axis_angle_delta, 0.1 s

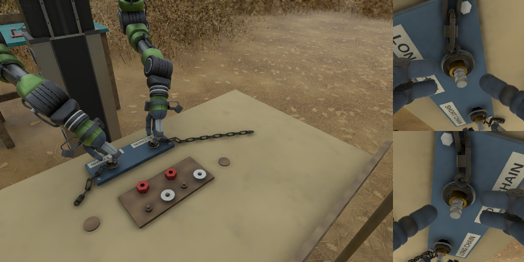R 376 -86 905, 6 29 -96, -94 -30 -15, 40, tips 0 -29 130, 12 28 130, -12 28 131. L 375 69 905, 7 -29 -95, 92 -35 17, 40, tips 0 29 130, 12 -28 130, -12 -28 131. Base. Camera 932 -235 1411, -59 53 -60, 65 76 3

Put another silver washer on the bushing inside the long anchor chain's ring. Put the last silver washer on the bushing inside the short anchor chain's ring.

right position: 1.6 0.5 2.7; rotation: -0.23 -0.05 0.97 6.6; gripper: 4.1; thumb: 0.0 -0.1 0.0; index: 0.0 0.1 0.1; middle: 0.0 0.0 0.0
left position: 1.8 0.3 2.7; rotation: 0.48 0.05 -0.88 3.7; gripper: 4.1; thumb: 0.0 0.1 0.0; index: 0.0 -0.1 0.1; middle: 0.0 0.0 0.0
base: 0.0 0.0 0.0
